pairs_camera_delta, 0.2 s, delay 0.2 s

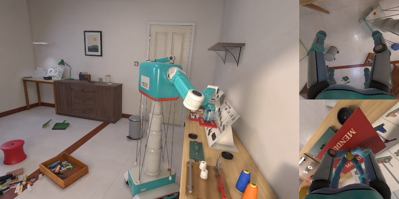R 421 142 1158, -7 96 27, 98 12 -17, 16, tips 0 -13 123, 15 0 123, 0 16 123, -14 0 123. L 248 -271 1888, -5 97 25, 39 25 -88, 126, tips 0 73 123, 73 0 123, 0 -73 123, -73 0 123. Base. Camera 1373, 5 -97 -25

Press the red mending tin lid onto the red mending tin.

R: position x=+22 y=-17 z=+98 rotation rx=+1.0 ry=+0.2 rz=+0.4 grip=-15 thumb thumb_x=+1 thumb_y=+14 thumb_z=-8 index index_x=-24 index_y=+1 index_z=-15 middle middle_x=+3 middle_y=-23 middle_z=-13 ring ring_x=+21 ring_y=+2 ring_z=-13 | L: position x=+0 y=+0 z=+0 | base forward=+0 left=+0 turn_left=+0.0
